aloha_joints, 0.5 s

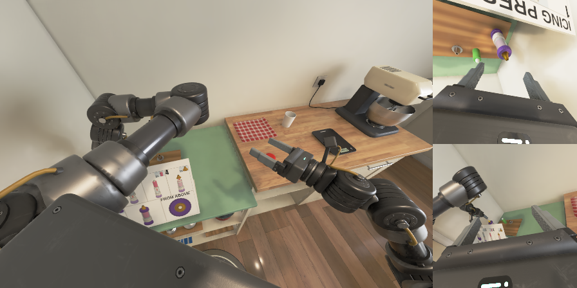R joints 35 31 -33 139 -43 -26 -87, 444 -13 1288, 42 90 -7, 84 -42 -33, 110. L joints 87 -11 94 133 63 -24 -170, 337 564 1129, 7 52 -85, -60 71 38, 85. Torso joints 921. Camera 125 27 1615, 63 23 -74, 34 -94 0
[1.517, -0.191, 1.639, 2.330, 1.094, -0.424, -2.969, 0.77, 0.602, 0.538, -0.571, 2.421, -0.751, -0.447, -1.510, 1.00, 0.921]

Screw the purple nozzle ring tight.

done
